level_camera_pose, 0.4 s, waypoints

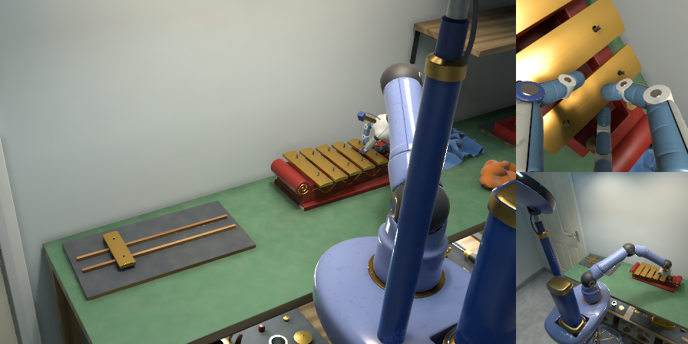R 372 939 1702, -36 83 43, 57 -17 80, 32, tips 0 -30 147, 7 4 138, -27 19 147. Base. Camera 1042, 2 52 85, 100 -4 0
R593735675464583543557483580032t500500500i500500500m500500500 B500500500

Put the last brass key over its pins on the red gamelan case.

R588725672464583543557483581053t500493499i520512506m494502499
